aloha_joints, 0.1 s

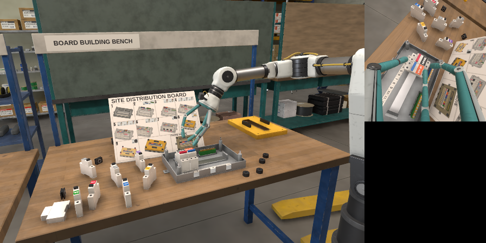R joints 87 16 -93 79 -84 51 -106, 575 214 123, 13 56 -82, 97 -24 -1, 46, tips 0 -61 200, 19 11 200, -5 3 200. Torso joints 379. Base. Camera -191 760 497, 79 -53 -30, -57 -82 -3
[1.514, 0.282, -1.626, 1.382, -1.463, 0.890, -1.853, 0.26, 0.000, -0.061, 0.200, 0.019, 0.011, 0.200, -0.005, 0.003, 0.200, 0.379, 0.000, 0.000, 0.000]

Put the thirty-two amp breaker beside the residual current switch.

[1.513, 0.276, -1.626, 1.377, -1.463, 0.891, -1.853, 0.26, 0.000, -0.061, 0.199, 0.018, 0.011, 0.200, -0.006, 0.003, 0.200, 0.379, 0.001, 0.005, -0.002]
